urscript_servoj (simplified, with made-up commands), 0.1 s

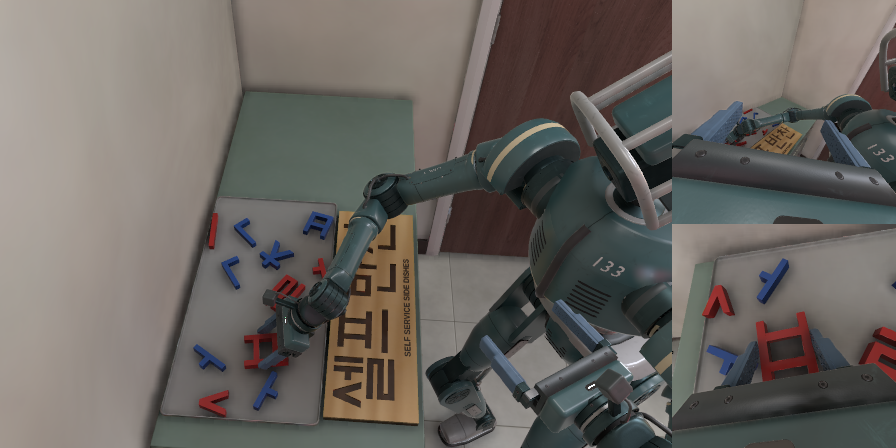R joints 47 34 -59 88 -160 73 67, 608 -236 838, 61 -20 -77, -32 -95 -1, 71. L joints 49 37 0 122 -61 75 -13, 347 124 1291, 5 -100 -7, -100 -5 0, 110. Torso joints 401. Base. Camera 744 367 1946, -29 -58 -76, -91 42 2
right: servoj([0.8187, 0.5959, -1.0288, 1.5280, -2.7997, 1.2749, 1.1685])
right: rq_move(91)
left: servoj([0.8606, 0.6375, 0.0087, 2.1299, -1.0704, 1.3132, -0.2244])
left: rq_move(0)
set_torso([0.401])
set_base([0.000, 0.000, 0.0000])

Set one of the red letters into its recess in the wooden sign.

right: servoj([0.8382, 0.6276, -1.0126, 1.5950, -2.7599, 1.3146, 1.1374])
right: rq_move(113)
